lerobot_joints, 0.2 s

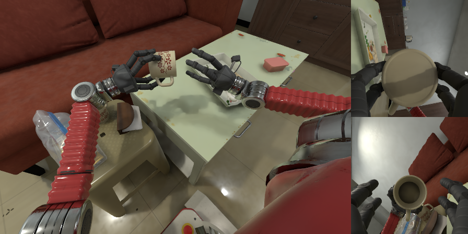R joints -30 57 36 131 46 26 154, 529 -385 663, 89 39 25, 43 -51 -75, 106, tips 18 -61 146, 18 61 147, -18 61 147, -18 -61 147. L joints 76 -17 -33 60 104 -64 97, 611 -297 654, -22 -97 13, -8 15 99, 71, tips 19 44 146, 18 -43 146, -18 -42 147, -18 44 146. Torso joints 30. Camera 254 -51 926, 44 -42 -79, -68 -73 0
{"right_j1.pos": -29.9, "right_j2.pos": 56.8, "right_j3.pos": 36.3, "right_j4.pos": 130.7, "right_j5.pos": 46.1, "right_j6.pos": 25.6, "right_j7.pos": 153.7, "right_grip.pos": 84, "right_thumb_x.pos": 18.4, "right_thumb_y.pos": -60.9, "right_thumb_z.pos": 146.3, "right_index_x.pos": 18.4, "right_index_y.pos": 60.8, "right_index_z.pos": 146.9, "right_middle_x.pos": -18.4, "right_middle_y.pos": 60.8, "right_middle_z.pos": 146.9, "right_ring_x.pos": -18.4, "right_ring_y.pos": -60.6, "right_ring_z.pos": 146.6, "left_j1.pos": 75.5, "left_j2.pos": -16.5, "left_j3.pos": -33.1, "left_j4.pos": 60.3, "left_j5.pos": 103.6, "left_j6.pos": -63.6, "left_j7.pos": 96.9, "left_grip.pos": 56, "left_thumb_x.pos": 18.9, "left_thumb_y.pos": 44.1, "left_thumb_z.pos": 146.3, "left_index_x.pos": 18.4, "left_index_y.pos": -43.0, "left_index_z.pos": 146.5, "left_middle_x.pos": -18.4, "left_middle_y.pos": -42.4, "left_middle_z.pos": 146.6, "left_ring_x.pos": -18.4, "left_ring_y.pos": 43.6, "left_ring_z.pos": 146.3, "t1.pos": 30.1}

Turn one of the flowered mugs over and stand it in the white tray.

{"right_j1.pos": -29.5, "right_j2.pos": 56.7, "right_j3.pos": 35.8, "right_j4.pos": 130.8, "right_j5.pos": 46.4, "right_j6.pos": 25.3, "right_j7.pos": 153.6, "right_grip.pos": 84, "right_thumb_x.pos": 18.4, "right_thumb_y.pos": -61.6, "right_thumb_z.pos": 146.7, "right_index_x.pos": 18.4, "right_index_y.pos": 60.5, "right_index_z.pos": 146.8, "right_middle_x.pos": -18.4, "right_middle_y.pos": 60.5, "right_middle_z.pos": 146.8, "right_ring_x.pos": -18.4, "right_ring_y.pos": -60.5, "right_ring_z.pos": 146.8, "left_j1.pos": 74.7, "left_j2.pos": -16.7, "left_j3.pos": -34.5, "left_j4.pos": 60.1, "left_j5.pos": 106.9, "left_j6.pos": -60.2, "left_j7.pos": 97.3, "left_grip.pos": 44, "left_thumb_x.pos": 18.4, "left_thumb_y.pos": 28.1, "left_thumb_z.pos": 144.6, "left_index_x.pos": 18.4, "left_index_y.pos": -15.9, "left_index_z.pos": 141.7, "left_middle_x.pos": -18.4, "left_middle_y.pos": -16.3, "left_middle_z.pos": 141.6, "left_ring_x.pos": -18.4, "left_ring_y.pos": 16.5, "left_ring_z.pos": 141.6, "t1.pos": 30.7}
